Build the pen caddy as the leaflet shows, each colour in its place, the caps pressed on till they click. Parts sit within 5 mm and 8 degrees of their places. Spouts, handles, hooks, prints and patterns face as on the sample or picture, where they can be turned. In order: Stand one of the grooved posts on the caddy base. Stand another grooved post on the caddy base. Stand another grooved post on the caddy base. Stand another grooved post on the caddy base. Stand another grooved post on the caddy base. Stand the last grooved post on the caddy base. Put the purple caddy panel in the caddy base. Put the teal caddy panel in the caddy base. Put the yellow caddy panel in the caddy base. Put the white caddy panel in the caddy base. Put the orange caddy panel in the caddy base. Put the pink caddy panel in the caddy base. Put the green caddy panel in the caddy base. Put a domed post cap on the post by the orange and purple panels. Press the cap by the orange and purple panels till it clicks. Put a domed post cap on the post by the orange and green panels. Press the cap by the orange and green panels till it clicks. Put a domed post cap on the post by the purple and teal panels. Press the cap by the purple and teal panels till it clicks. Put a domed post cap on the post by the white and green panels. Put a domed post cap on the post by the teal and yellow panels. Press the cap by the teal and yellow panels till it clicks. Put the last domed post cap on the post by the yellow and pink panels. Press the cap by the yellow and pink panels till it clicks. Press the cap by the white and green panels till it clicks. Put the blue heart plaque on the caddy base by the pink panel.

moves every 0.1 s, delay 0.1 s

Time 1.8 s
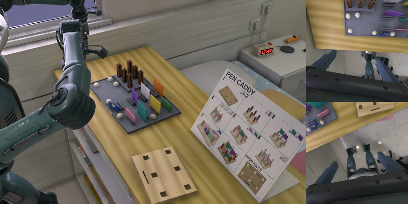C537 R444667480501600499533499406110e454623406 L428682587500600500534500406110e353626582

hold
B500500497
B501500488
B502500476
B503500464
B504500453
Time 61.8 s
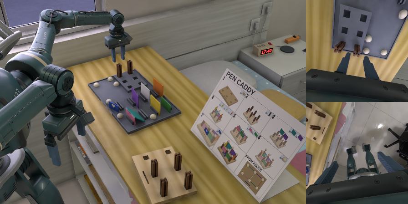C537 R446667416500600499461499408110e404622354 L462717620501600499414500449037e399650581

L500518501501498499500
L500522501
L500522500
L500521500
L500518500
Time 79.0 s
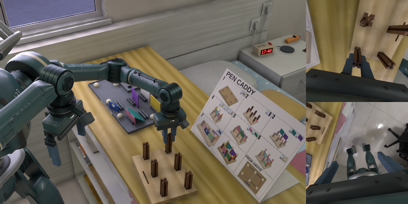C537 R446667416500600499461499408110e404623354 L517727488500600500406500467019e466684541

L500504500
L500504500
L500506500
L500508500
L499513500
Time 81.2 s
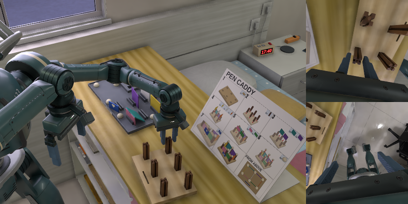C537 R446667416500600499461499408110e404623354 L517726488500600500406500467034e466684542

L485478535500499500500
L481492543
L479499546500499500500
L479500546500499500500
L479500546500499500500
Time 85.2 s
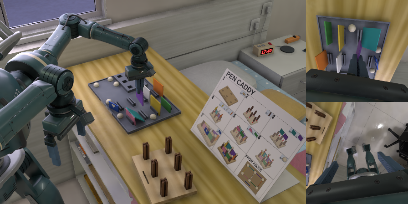C537 R446667416500600499461499408110e404623354 L490718551500600500408500461003e419653579

L520488453
L520488454500501500500
L520488453
L520488453
L520488454499501499500e540519472
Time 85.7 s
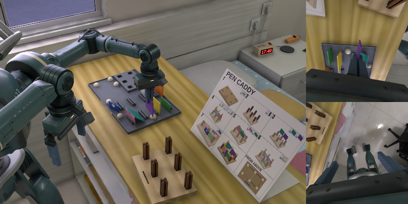C537 R446667416500600499461499408110e404623355 L500711525499600500407500462003e440668572

L520488454e538513469
L520488453500501500500e538509465
L520489453500501500500e536501463
L520488453e531490465
L520487454500501500500e528483464
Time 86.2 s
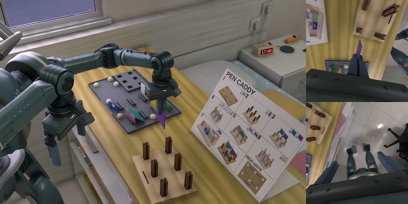C537 R446667416500600499461499408110e404623355 L511704500500600500407500464003e461674553

L520488454e526479462
L520488453500501499500e523482460
Re500501501 L520488453499501499500e520484458
L520488454e517483455
L520490454e514485452
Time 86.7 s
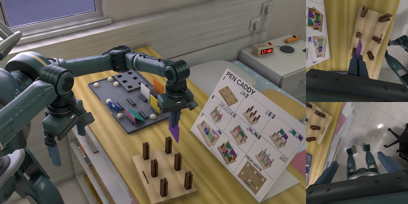C537 R446667416500600499461499408110e404623355 L521697474499600500406499465003e474665531

L519496455500501499500
L515514466
L509530479
L504532491
L501522497
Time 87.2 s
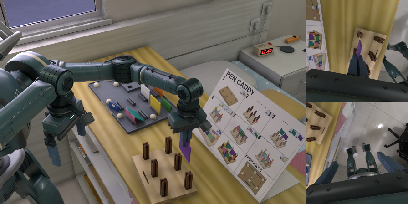C537 R446667416500600499461499408110e404623355 L528703456500600500406500466003e478663510

L500511500
hold
hold
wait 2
L499504501500501500500
L498507501
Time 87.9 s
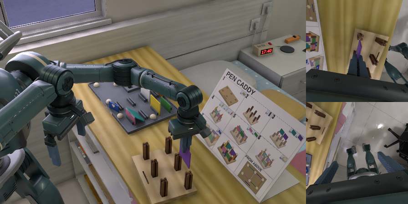C537 R446667416500600499461499408110e404623354 L529707455500600500406500466003e478666510

L499508501
L500506500
L500506500
L500507499
L500513500
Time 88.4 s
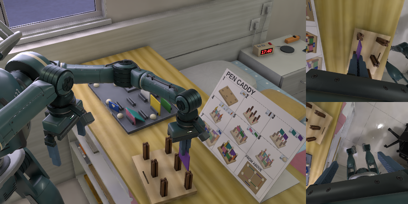C537 R446667416500600499461499408110e404623354 L528711456500600500406500467003e478668511

L500520500
L500525500
L500527500
L499526500
L499523500e499508501
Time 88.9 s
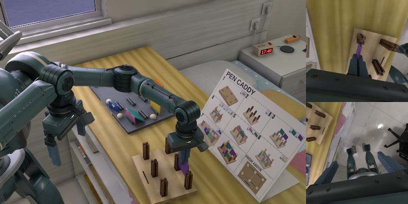C537 R446667416500600499461499408110e404623354 L528723456500600500406500467003e478673511

L500516500e500502500
L500509500e500503499
L500504500e501502498
hold
hold
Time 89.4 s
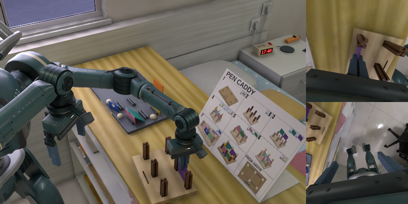C537 R446667416500600499461499408110e404623354 L528729456500600500406500467003e477675511

L500501500
L500500500500500500513
hold
hold
hold
L500497500
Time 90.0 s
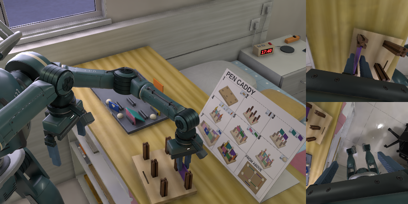C537 R446667416500600499461499408110e404623354 L528729456500600500406500467016e477675511

L500486500
L499474502
L495468509501504500500
L490470518502508500540
L485481528502512499540
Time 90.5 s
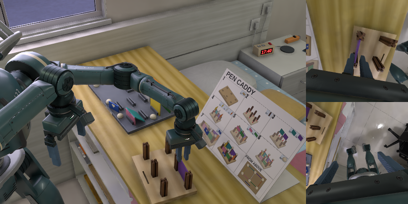C537 R446667416500600499461499408110e404623354 L527718458501600501404501471016e478671513

L482493534503516499540
L481500537504518500540
L480502537504518500540
L480502538504518499540
L479502539504518499537
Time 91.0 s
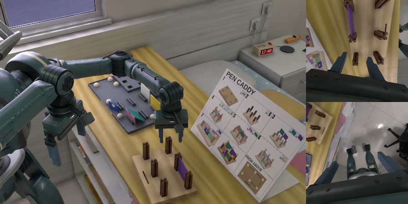C537 R446667416500600499461499408110e404623354 L517715477504600507400504501059e473670533

L479502539504518499500e479496537
L480502538504518499500e478494534
L481502537503517499500
L480502538503517500500
L480502538504518500500
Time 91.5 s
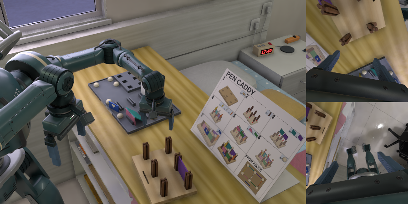C537 R446667416500600499461499408110e404622354 L506716499510599511406505535092e461668553

L480502537504518499500
L480502538504518499500
L480501538504517499500
L480501538504518499500
L480502537504518499500
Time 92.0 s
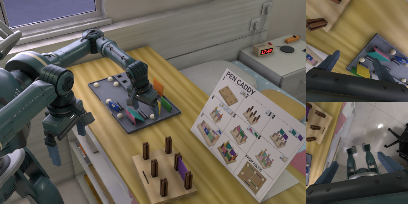C537 R446667416500600499461499408110e404622354 L496717520517598514424504564092e443666570

L481503536504518499500
L482506534503517499500e456493516
L484515529503514499500e462495511
L487524523502511500500e473496506
L493528514501506500500
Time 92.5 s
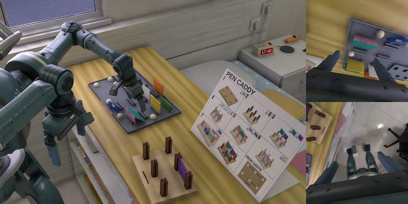C537 R446667416500600499461499408110e404623354 L487722538523596514447501584092e420662580

L498525505
L499515501
hold
hold
hold
L501507500
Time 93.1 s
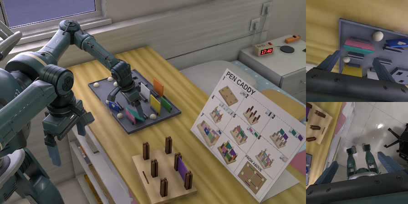C537 R446667416500600499461499408110e404623355 L485731540524596514449500586092e417661580

L501513500501500501500
L501514500
L501512500
L500509500
L499507500
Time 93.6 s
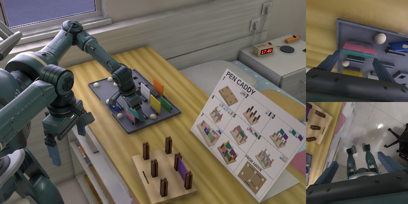C537 R446667416500600499461499408110e404623355 L486737540523596515449499586092e420661580

L500507500
L500506500
L500504500
hold
hold
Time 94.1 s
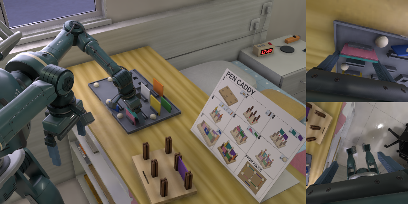C537 R446667416500600499461499408110e404623355 L486740540523596515449499586092e421661580

L500500500500499500460
L500500500500499500460
L500500500500500500460
L500500500500500500460
L500500500500500500490
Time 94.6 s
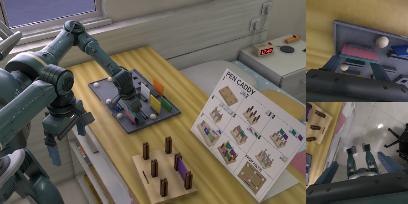C537 R446667416500600499461499408110e404623355 L486740540523596515449499586078e421662579

L500500500500500500490
L500500500500500500490
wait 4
L500490500
L501481501
L503477503498500503500
L505479503495500507500
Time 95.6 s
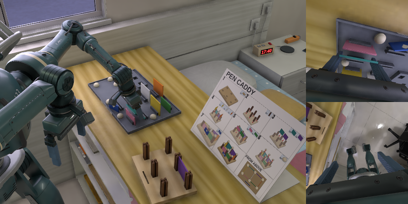C537 R446667416500600499461499408110e404623355 L486735541522596514449499586077e419661580

L504485503493500511500
L503491502492500513500
L503494502491500514500
L503495503491499514500
L503495503491499514500
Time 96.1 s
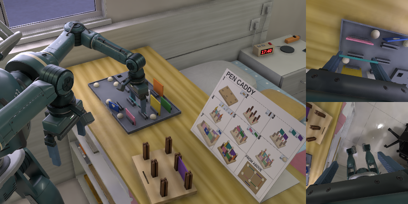C537 R446667416500600499461499408110e404623355 L488728542500600500449500586077e423662579

L504495503491500514500
L504495503491500514500
L503496503492500514500
L503497503492500514500
L503499503491500514500
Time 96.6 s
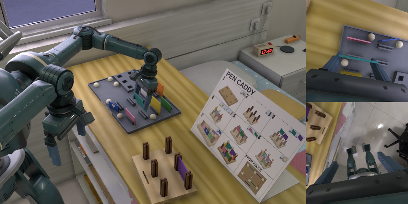C537 R446667416500600499461499408110e404623355 L490726544473595484448500586077e432665576

L503504503492499512500
L504509503495499510500
L503512503497500505500
L501512502
L500507501500500500500
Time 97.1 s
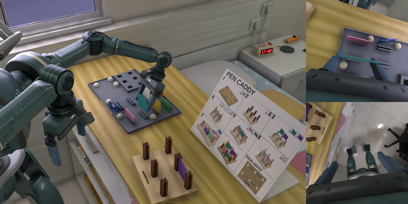C537 R446667416500600499461499408110e404623355 L492729545458587474448500585077e442668570

L500502500
hold
hold
L501504500
L501507500500501500500
L501508500500501501500
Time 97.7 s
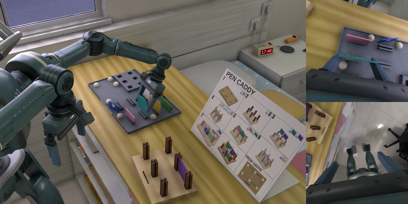C537 R446667416500600499461499408110e404623355 L492731545458587474448500585077e442669570

L500506500
L500506500
L500505500
L500503500
hold
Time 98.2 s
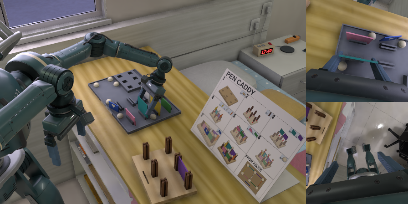C537 R446667416500600499461499408110e404623355 L492735545457586475449500586077e443670569

hold
L500503500
L500505500
L500506500
L500506500
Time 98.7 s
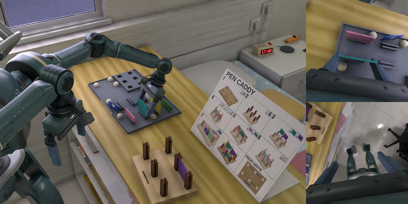C537 R446667416500600499461499408110e404623355 L492736545457586474449500586077e444670569

L500504500
hold
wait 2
L500500500500500500515
hold
hold
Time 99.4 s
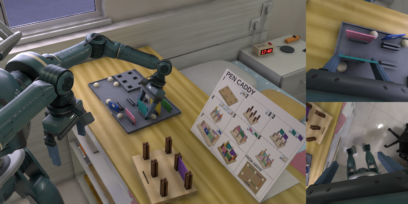C537 R446667416500600499461499408110e404623355 L492737545457586474449500586080e444670569

hold
L501499501
L503490502
L505482503e501495500
L506479504e503494499
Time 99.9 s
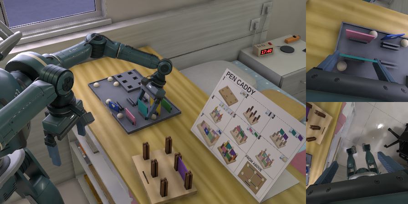C537 R446667416500600499461499408110e404623355 L492736545457586474449500586092e444670569

L506481503
L503489502
L501497501
L500500500
hold
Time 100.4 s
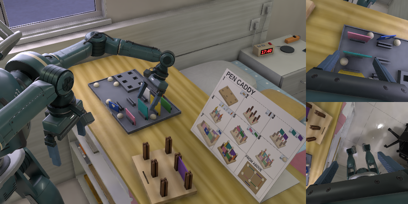C537 R446667416500600499461499408110e404622354 L495728547457586474449500586092e445668568

L500499500
L500494499502496499500
L499490499503492499460
L499491499504488499460
L500494499506485499460
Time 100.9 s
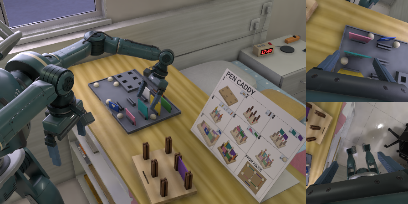C537 R446667416500600499461499408110e404622354 L494726547459587474444498583090e443668570

L500496499506483499460
L500497499506483498460
L500497499506482498460
L500497498506483498466
L500497499506483499500
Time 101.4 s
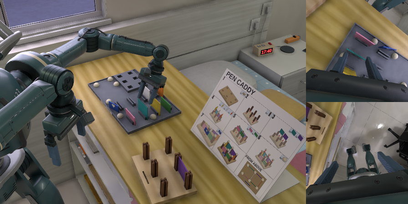C537 R446667416500600499461499408110e404622354 L494724546470591473421492561045e437666573

L499497499507483499500
L499497499507483499500
L500497500506483498500
L500497500506483498500
L499497500506483499500
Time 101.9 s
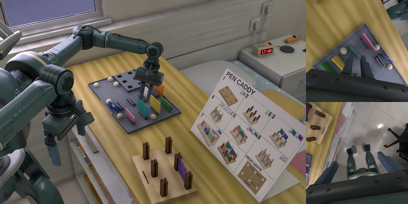C537 R446667416500600499461499408110e404622354 L494722545481595476406489531020e432664576

L499496499506483499500
L499496499506483498500
L499497499506483498500
L499498500507483499500
L500498501507483499500
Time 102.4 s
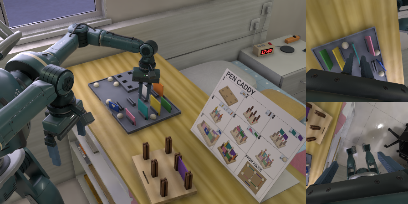C537 R446667416500600499461499408110e404622354 L494720545491598483400491498020e427663578

L500498501506483499500
L499498500506483498500e497502502
L499498500506483498500
L499499501506483499500
L499500501506484499500
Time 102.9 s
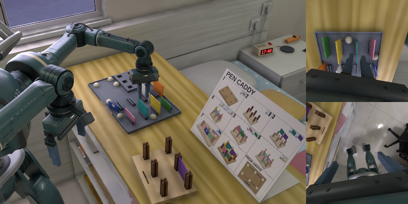C537 R446667416500600499461499408110e404623355 L493719545498600493406496465020e425663578

L499506500505488499500
L498511499503493499500
L498509499501497500500
hold
hold
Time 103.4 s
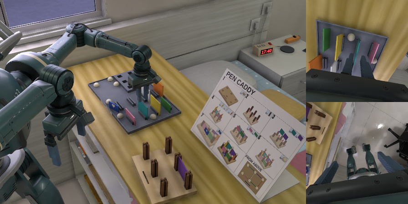C537 R446667416500600499461499408110e404623355 L492722545500600501415500448020e425663578

hold
L501510500
L501520501499501500500
L500523501
L500520500
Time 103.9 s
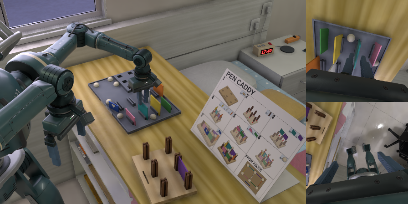C537 R446667416500600499461499408110e404623355 L493728546500600500414500449020e426663578

L500512500
hold
hold
L500499500500500500480
hold
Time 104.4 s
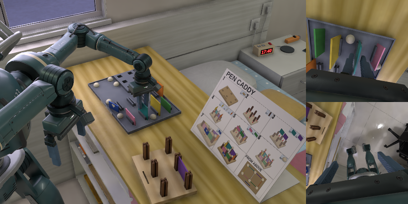C537 R446667416500600499461499408110e404623355 L493732546500600500414500449019e426663578

L500500500
hold
L500499500
L500492500
L501482498
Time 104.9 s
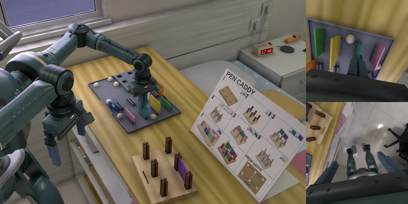C537 R446667416500600499461499408110e404623355 L493731546500600500414500449003e426663578

L503474491
L507471482500501500500
L513474470500503500500
L518479461500504500500
L519483456500504500500
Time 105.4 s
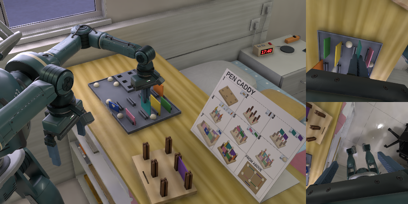C537 R446667416500600499461499408110e404623355 L497718536500600500413500451003e431664576

L519483455500503500500e538504480
L519483455500503500500e538501477
L519483456500504500500e537499474
L520483456500504500500e535499472
L519483455500504500500e535497468
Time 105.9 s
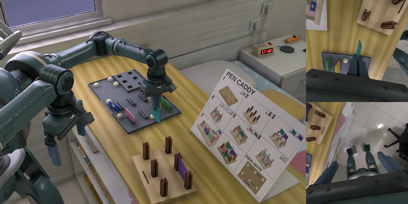C537 R446667416500600499461499408110e404622354 L507708511500600500410500457003e451666564

L519483455500504499500
L519483456500503499500
L519483456500503500500
L519487456500504500500
L517503462500504499500
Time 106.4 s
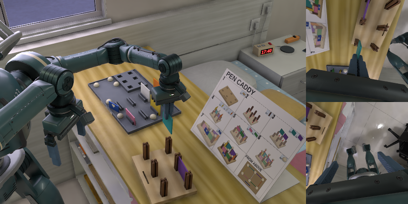C537 R446667416500600499461499408110e404623355 L516699487500600500407500464003e468663544

L512519472
L507523485
L502519495
L500510500
L500503501500501500500
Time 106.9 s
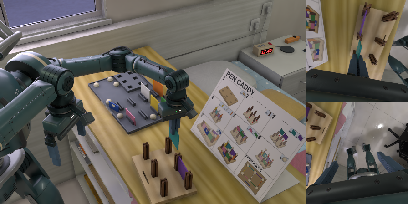C537 R446667416500600499461499408110e404623355 L521707476500600500406500466003e473666532

hold
hold
L500504500
L500509501
L500509501
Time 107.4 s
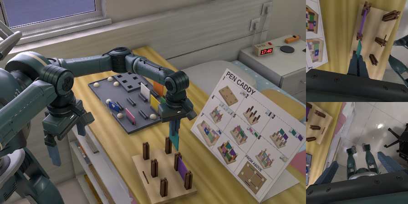C537 R446667416500600499461499408110e404623354 L521708476500600500406500467003e473666533

L500507500
L500506500
L500507500
L500512500
L500519500e499503502
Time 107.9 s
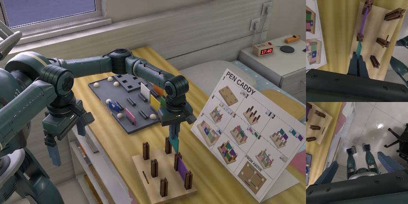C537 R446667416500600499461499408110e404623354 L521713476500600500406501467003e473668533

L500525500
L500527500
L499526500
L500523500
L500516500
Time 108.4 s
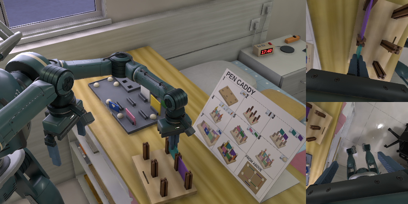C537 R446667416500600499461499408110e404623355 L521726476500600501406501467003e472672534

L500510500
L500504500
hold
L500503500500500501500
hold
